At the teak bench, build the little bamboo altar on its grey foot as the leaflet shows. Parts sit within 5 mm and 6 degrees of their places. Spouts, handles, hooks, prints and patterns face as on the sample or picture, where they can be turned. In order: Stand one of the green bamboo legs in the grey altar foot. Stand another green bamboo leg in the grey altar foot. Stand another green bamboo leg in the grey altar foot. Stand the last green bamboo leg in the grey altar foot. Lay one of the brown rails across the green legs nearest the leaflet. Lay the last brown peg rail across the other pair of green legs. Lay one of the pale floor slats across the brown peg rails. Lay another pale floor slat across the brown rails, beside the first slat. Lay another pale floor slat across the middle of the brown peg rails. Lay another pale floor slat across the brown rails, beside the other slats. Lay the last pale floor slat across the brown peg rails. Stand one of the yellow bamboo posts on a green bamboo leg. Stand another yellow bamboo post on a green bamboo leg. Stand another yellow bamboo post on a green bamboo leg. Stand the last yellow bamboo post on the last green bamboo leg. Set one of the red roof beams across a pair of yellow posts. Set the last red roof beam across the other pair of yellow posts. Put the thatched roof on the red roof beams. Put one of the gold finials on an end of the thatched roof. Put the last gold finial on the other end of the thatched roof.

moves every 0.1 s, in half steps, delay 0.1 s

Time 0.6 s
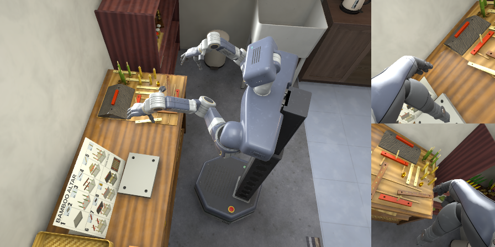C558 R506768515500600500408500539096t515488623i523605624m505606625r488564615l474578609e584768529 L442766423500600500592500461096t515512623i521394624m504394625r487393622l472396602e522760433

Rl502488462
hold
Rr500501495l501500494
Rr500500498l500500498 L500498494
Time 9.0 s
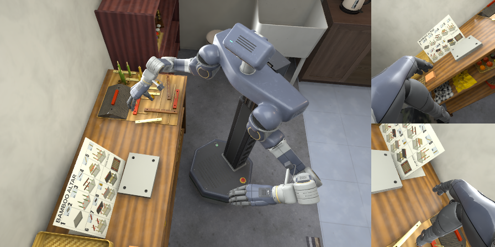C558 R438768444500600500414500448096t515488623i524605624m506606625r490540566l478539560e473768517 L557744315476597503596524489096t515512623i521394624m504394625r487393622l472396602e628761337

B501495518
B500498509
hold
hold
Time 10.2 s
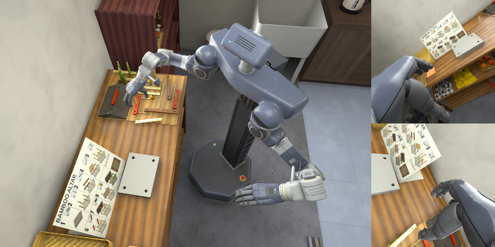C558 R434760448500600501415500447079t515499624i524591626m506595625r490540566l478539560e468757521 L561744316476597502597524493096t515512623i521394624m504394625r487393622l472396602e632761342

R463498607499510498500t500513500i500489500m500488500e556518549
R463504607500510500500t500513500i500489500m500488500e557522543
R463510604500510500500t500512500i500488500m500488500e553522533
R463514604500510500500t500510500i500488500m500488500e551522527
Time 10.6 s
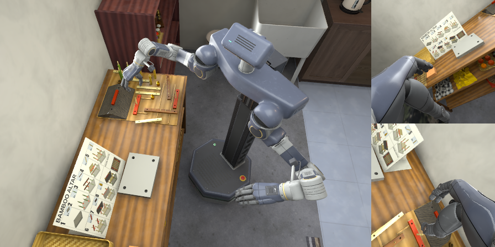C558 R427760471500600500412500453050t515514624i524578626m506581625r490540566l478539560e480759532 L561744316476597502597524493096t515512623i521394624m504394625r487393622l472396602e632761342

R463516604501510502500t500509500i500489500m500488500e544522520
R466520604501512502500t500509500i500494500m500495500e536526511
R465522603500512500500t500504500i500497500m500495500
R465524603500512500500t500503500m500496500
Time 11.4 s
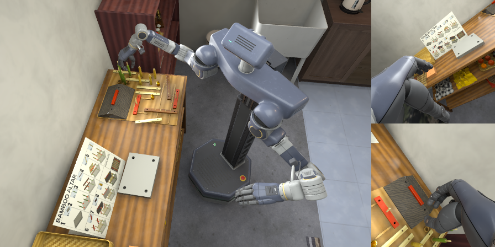C558 R413770516500600500405500469020t515529624i524563625m506565625r490540566l479539559e495766538 L561744316476597502597524493096t515512623i521394624m504394625r487393622l472396602e632761342

R467536598501512502500t500499500i500502500m500500501r500500501l500500501e494512490
R467540596501512502500e497502497
R467542596501510502500e496494501
R468546594501510502500e493488504
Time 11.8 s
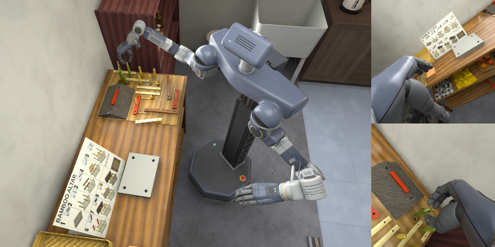C558 R406779538500600499403500478020t515530624i524564625m506564626r490540566l479539560e495768537 L561744316476597502597524493096t515512623i521394624m504394625r487393622l472396602e632761342

R469552589501510502500
R470558582501510502500
R477560565501508502500
R484558546501506502500
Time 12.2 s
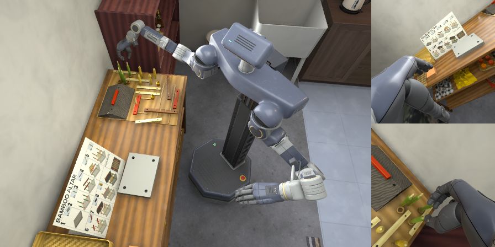C558 R400791557501600499401500485020t515529624i524565625m506564626r490540567l479539560e492765537 L561744317476597502597524493096t515512623i521394624m504394625r487393622l472396602e632761342

R493540522
R498522507
hold
R502500499
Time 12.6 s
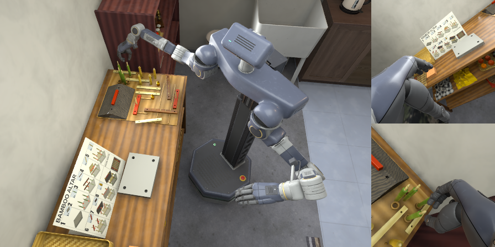C558 R398799562500600500401500486020t515529624i524565625m506564626r490540567l479539560e490766536 L561744317476597502597524493096t515512623i521394624m504394625r487393622l472396602e632761342

hold
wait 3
R503496500
R504496499
hold
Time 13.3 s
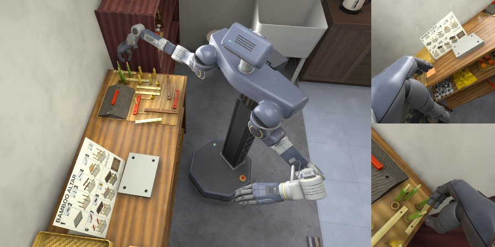C558 R398799561500600500401500486020t515529624i524565625m506564626r490540567l479539560e491766536 L561744317476597502597524493096t515512623i521394624m504394625r487393622l472396602e632761342

hold
hold
R501504502
R501512502
R500528500
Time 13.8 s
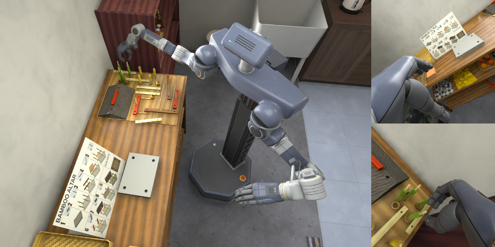C558 R398799561500600500401500486020t515529624i524565625m506564626r490540567l479539560e491766536 L561744316476597502597524493096t515512623i521394624m504394625r487393622l472396602e632761342

R500540500
R503548500
R503550500
R501544502
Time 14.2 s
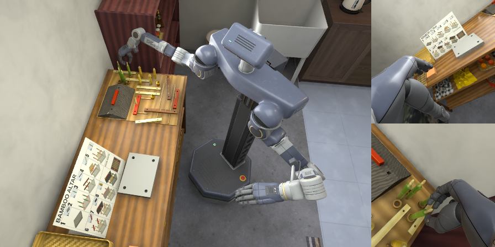C558 R398807561500600500401500486020t515529624i524565625m506564626r490540567l479539560e491769534 L561744316476597502597524493096t515512623i521394624m504394625r487393622l472396602e632761342

R503534500
R503520500
R503512500t500503500i500497500m500495499
Rt500504500i500496500
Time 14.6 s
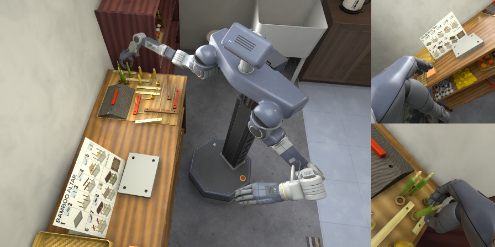C558 R398815561500600500401500486020t515529624i524565625m506564626r490540567l479539560e491772532 L561744317476597502597524493096t515512623i521394624m504394625r487393622l472396602e632761342

R500502500m500495499
Rt500503500i500496500m500497500
Rt500499500i500501500m500501500l500500499
R503498500t500504499i500498500m500499500r500500498
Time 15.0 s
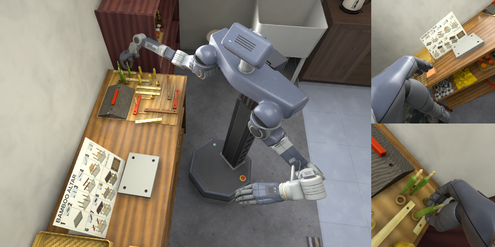C558 R398816561500600500401500486012t515533624i524561625m506559625r490540567l479539560e491772532 L561744316476597502597524493096t515512623i521394624m504394625r487393622l472396602e632761342

Rt501508498i499497499m500497499r500500497l501500497
Rt501509498i499495499m500495499
Rr500500497l501501497
R503496500t500507498i499495499r500500497l501500497
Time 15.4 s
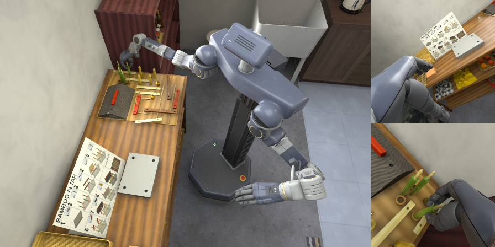C558 R398816561500600500401500486009t515535624i523560625m506558625r490540564l479539558e491772532 L561744316476597502597524493096t515512623i521394624m504394625r487393622l472396602e632761342

R503490500t500508498
R503478500m500496498r500500497l500500498e504490510
R502452499l500500498
R508430493
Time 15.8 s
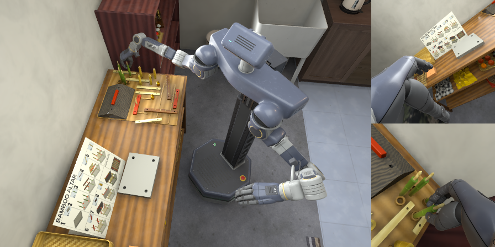C558 R398814561500600500401500486009t515535624i523560625m506558625r490540561l479539555e491771533 L561744317476597502597524493096t515512623i521394624m504394625r487393622l472396602e632761342

R519420470r500501497l500501498
R531424444499498498500t501507498m500497499
R538438422499496498500
R541450411500496500500t500506498i500496499r500501499l500501499
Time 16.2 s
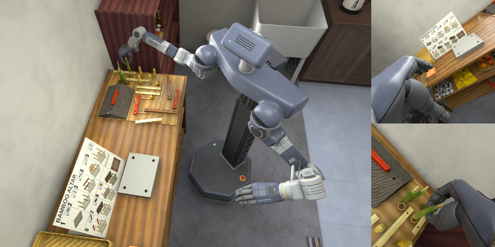C558 R401799555500600500401500486009t515535624i523559625m506558625r490541558l479540552e495771535 L561744317476597502597524493096t515512623i521394624m504394625r487393622l472396602e632761342

R542464405499496498500e511544470
R540470403499496498500r500502499e498548459
R538476400i499497499e502538466
R536480399499496498500e503528476
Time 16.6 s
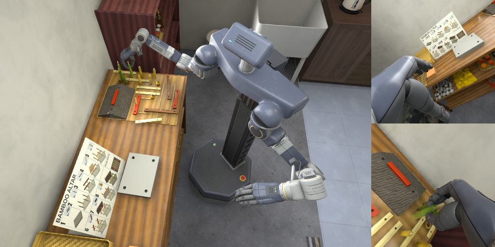C558 R409790534500600500401500483009t515535624i524559626m506558625r490542557l478541551e498780529 L561744316476597502597524493096t515512623i521394624m504394625r487393622l472396602e632761342

R535484397r499500500e501522477
R534486396499496498500e497518479
R531488396500496500500e492516478
R528490396500494500500t501507498e487514476
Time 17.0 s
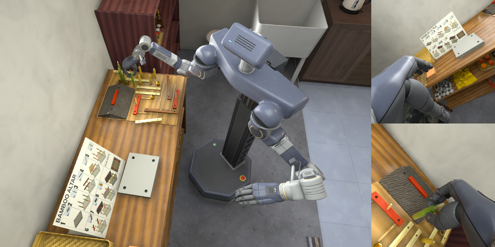C558 R415786512500600500402500481009t515535624i523559626m506558625r490542556l478541551e498785524 L561744316476597502597524493096t515512623i521394624m504394625r487393622l472396602e632761342

R525492395e483506480
R525494395499496498500i500496498e480500486
R525496395499496498500e474498483
R523496395500496500500e466498476
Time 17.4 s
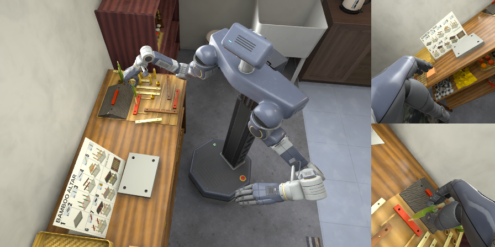C558 R420784488500600500402500478009t515535624i524559625m506558625r490542557l478541551e495787520 L561744316476597502597524493096t515512623i521394624m504394625r487393622l472396602e632761342

R520498395498494501500t501508498i499496499m500496498e461498470
R517500395r500501499e457496466
R516502393499496498500e453490461
R516502393499494498500
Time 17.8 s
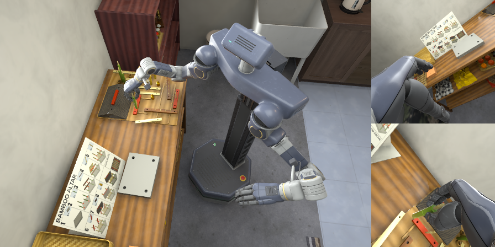C558 R423784465500600500403500475008t516535624i524559625m506558625r490543556l478541551e486786514 L561744316476597502597524493096t515512623i521394624m504394625r487393622l472396602e632761342

R511504394
R511504394500496500500
R508506394500496500500
R506508394498496501500e456480440
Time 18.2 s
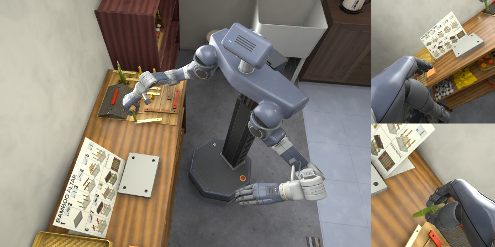C558 R425785441501600500404501471008t516535624i524559625m506558625r490543556l478541551e475783504 L561744316476597502597524493096t515512623i521394624m504394625r487393622l472396602e632761342

R503508394498496501500t500507498
R501508395498496501500
R501512395498496501500i499496499
R498514395498496501500m499497499
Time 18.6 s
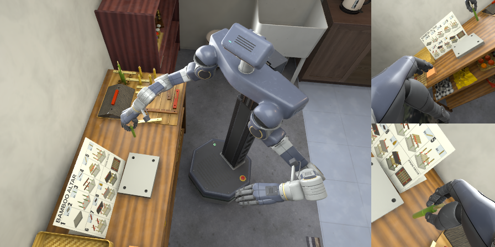C558 R425787417500600500405500469008t516535624i524559625m506558625r490543556l478541551e465779489 L561744316476597502597524493096t515512623i521394624m504394625r487393622l472396602e632761342

R496514395498496501500
R494514396498496501500
R490518397498496501500
R485520398498496501500
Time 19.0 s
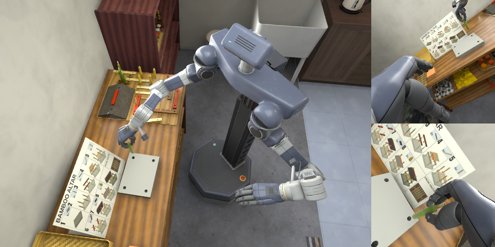C558 R423790393500600500406500466008t515535624i524560625m506558625r490543556l478541551e461774472 L561744316476597502597524493096t515512623i521394624m504394625r487393622l472396602e632761342

R484524400t500506499r500500501
R482526401498496501500
R479534404
R475538410497498500500t501505498i500497499m501498499
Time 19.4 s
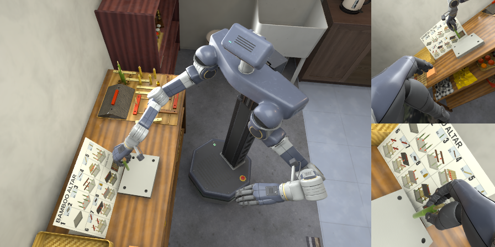C558 R419796371500600501407500463009t515535624i524559625m506557625r490543557l478541551e461768454 L561744316476597502597524493096t515512623i521394624m504394625r487393622l472396602e632761342

R478542432497498500500t500504498i500498499r500499501l501500501
R484542458498498501500t500503499m500499500r500499502l501499502
R491532481r500499502
R496518495t501507498i499497499m500497499
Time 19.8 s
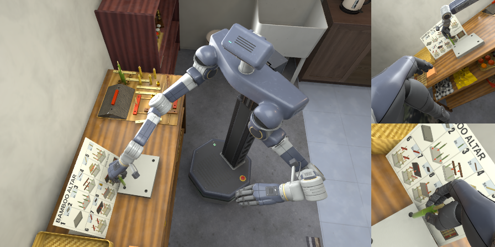C558 R414805355500600500408501462009t515534624i524559625m506558625r490542558l479541552e465762440 L561744316476597502597524494096t515512623i521394624m504394625r487393622l472396602e632761342

R497508503t501508498r500500499l500501499
Ri499496499m500496498r500501498
hold
Rt500504499i500497500m500497499
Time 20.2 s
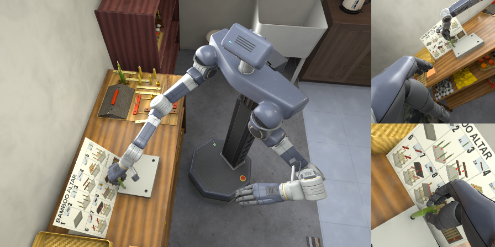C558 R413808354500600500408500462009t515535624i524560625m506558625r490542558l478541552e466762438 L561744316476597502597524493096t515512623i521394624m504394625r487393622l472396602e632761342

Rm500498499r500499501l500500501
hold
R500498506t500504499i499498499r500499502l501499502
hold
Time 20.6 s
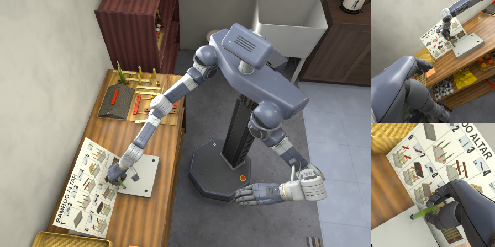C558 R413808354500600500408500462009t515535624i524559626m506558625r490542558l478541553e466762439 L561744316476597502597524493096t515512623i521394624m504394625r487393622l472396602e632761342

Rt500503499r500500502
R501498504m500498499l500500501
Rt501504499
hold
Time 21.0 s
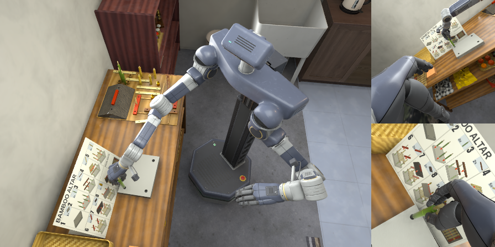C558 R413808354500600500408500462009t515534624i524560625m506558625r490542560l479540554e466762439 L561744316476597502597524493096t515512623i521394624m504394625r487393622l472396602e632761342

R501500504
R501502504
R500506503
R500510503499500498500
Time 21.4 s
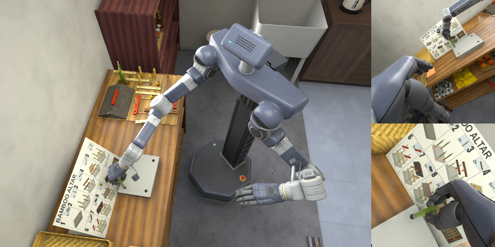C558 R413808354500600500408500462009t516534624i524560625m506557625r490542560l478540555e466763439 L561744316476597502597524493096t515512623i521394624m504394625r487393622l472396602e632761342

R503512503
R503512503
R500510503
R500510503
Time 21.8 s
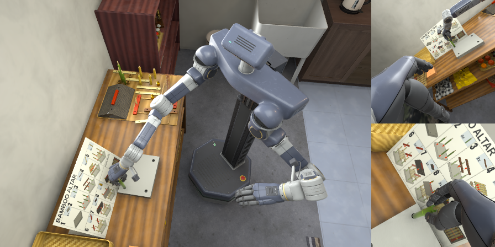C558 R413811354501600499408500462009t516534624i524560625m506557625r490542560l478540555e466764439 L561744316476597502597524493096t515512623i521394624m504394625r487393622l472396602e632761342

R501508504
R501508504t500505499
R500506503i500497499r500500499
Rt500506498i499496499l501500499
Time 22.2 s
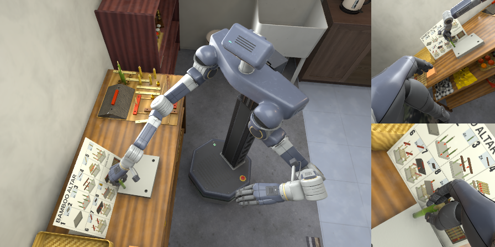C558 R413812354500600499408500462009t516534624i524560625m506557625r490542560l478540555e467764439 L562744316476597502597524493096t515512623i521394624m504394625r487393622l472396602e632761342

Rr500500498
Ri499496499
hold
Rt500503499i500498499
R501498504t500500501i499500500m500499500r500500501
R501496504t500498500i500502500m500502500
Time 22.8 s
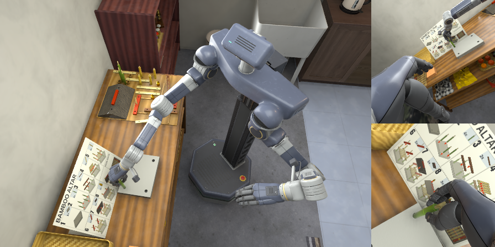C558 R413813354500600499408500462008t515535624i524560626m506557624r490542559l479540554e467764439 L562744316476597502597524493096t515512623i521394624m504394625r487393622l472396602e632761342

Rt500497500i500503500m500503500
R501494502m500503500
R501488502
R501482502m500503500r500500502l500499502
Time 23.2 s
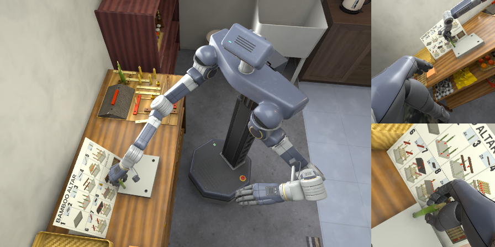C558 R413813354500600500408500462014t515532624i524563626m506559625r490542560l479540554e467764439 L561744316476597502597524493096t515512623i521394624m504394625r487393622l472396602e632761342

R503476503r500498503l500500503
R503472503i500499500m500502501r500498504l500500503e493484498
R504470502l500500503e493484498
R503476503t500504501i500494500m500496501r500500504l500499503e495488494
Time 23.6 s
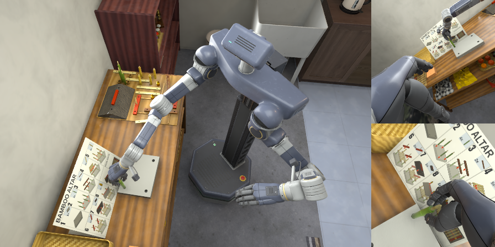C558 R414808354500600499408500462016t515532624i524563626m506562625r490540563l479540556e466763439 L561744316476597502597524493096t515512623i521394624m504394625r487393622l472396602e632761342

R503482503501500502500t500504500m500495500
R500488503t500505500i500494500m500494500
Rt500506500i500494500m500494500
R501500504i500494500m500494500
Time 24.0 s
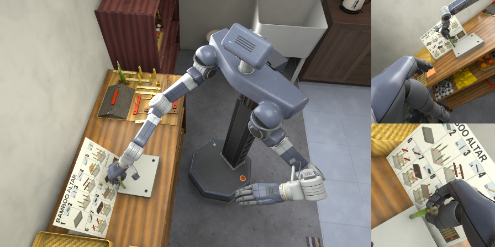C558 R414804354500600500408500462007t515535624i524558626m506558626r490540566l478539559e465761439 L561744316476597502597524493096t515512623i521394624m504394625r487393622l472396602e632761342

R503502503t500505500i499494500m500494500
Rt500502499i499497499m500498499
R500502503t500506498i499496498m500497498r500500498l501500499
R500504503t500506498i499496498r500500497l501500497
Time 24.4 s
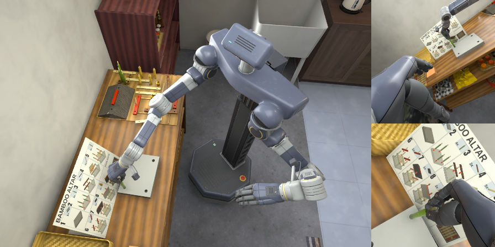C558 R414804354500600500408500462000t515539625i524553626m506552626r490540566l478539559e465761439 L561744316476597502597524493096t515512623i521394624m504394625r487393622l472396602e632761342

Rt501508498i499497499m500497499
R501504504t501508498r500500497
R501506504i500499499r500500497l500500498
R501510504
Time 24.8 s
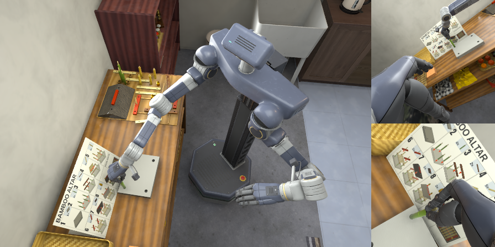C558 R414805354500600500408500462000t515539625i523549625m506550625r490540563l479539557e465761439 L562744316476597502597524493096t515512623i521394624m504394625r487393622l472396602e632761342

R500518503
R500524503r500501498l500501498
R501528504
R502532506
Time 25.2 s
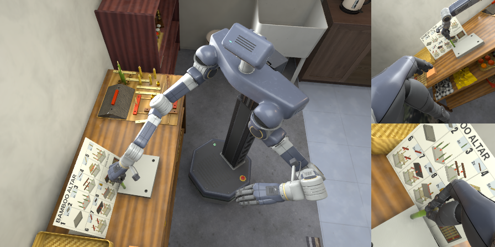C558 R414807354499600500408499462000t515540625i523547625m506549624r491540561l479539555e466762439 L562744316476597502597524493096t515512623i521394624m504394625r487393622l472396602e632761342

R502534506r499501499
R501530504
R501524504
hold
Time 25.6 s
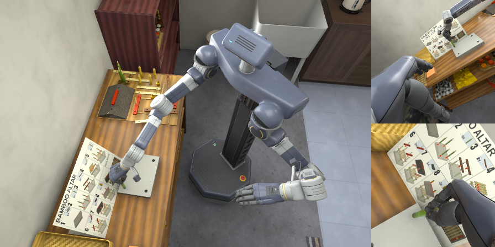C558 R414811354499600500408499461000t515540625i523547624m506549624r490541559l479540554e467763439 L562744316476597502597524493096t515512623i521394624m504394625r487393622l472396602e632761342

hold
hold
R504506507
R507494508
R505486506
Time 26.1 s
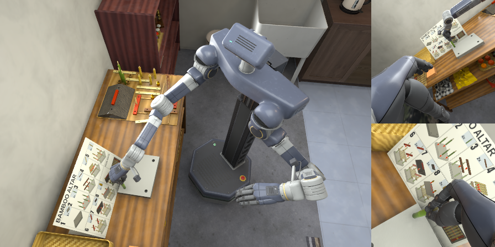C558 R414811354499600500408499461000t515540625i523547625m506549624r490541559l478540553e466764439 L562744316476597502597524493096t515512623i521394624m504394625r487393622l472396602e632761342

R503474503
R503454503
R503436503t501506498i500502500m500497499
R499422514t501501499i501504501m500502500r500500501l500500501
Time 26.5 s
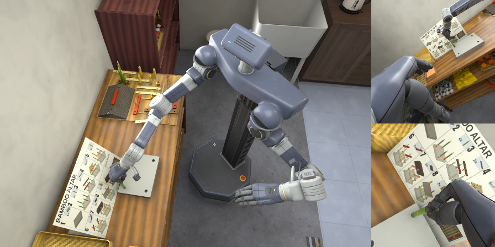C558 R415806354500600500408500462000t514543624i523547624m506549625r490541559l478540553e465763440 L561744316476597502597524493096t515512623i521394624m504394625r487393622l472396602e632761342

R494412529502502499500t501492500i502510501m500510500r500499504l500500502e476468515
R489426560500506497500t501487501i501514501m500511501l501499506e468482539
R483448590500508500500t501488501i501515500m500511501l501499505
R479466606500510500500i500511500m500508501r500500502
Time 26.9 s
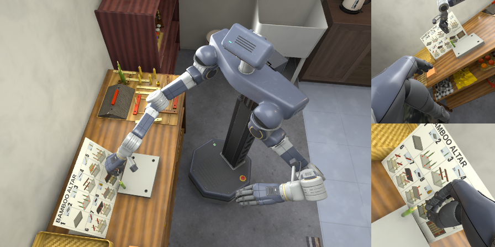C558 R414789361500600500407500463004t515537624i524554626m506557625r490540562l478540556e461758444 L562744316476597502597524494096t515512623i521394624m504394625r487393622l472396602e632761342

R480474611500510500500t500497500m500505500r500500502
R480482611502510499500r500500502
R480486611502510499500r500500502
R478488612502512499500e493518578
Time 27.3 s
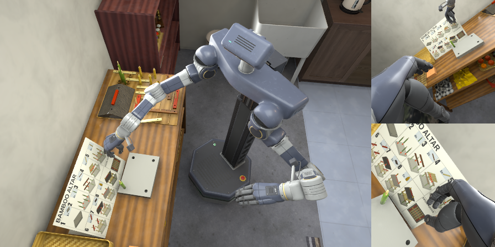C558 R410783384499600500404499470020t515529625i524565626m506565625r490540565l479539559e457764461 L561744316476597502597524493096t515512623i521394624m504394625r487393622l472396602e632761343

R478490612499512498500
R478492612500512500500
R478494612502512499500
R480494611502512499500e510514566
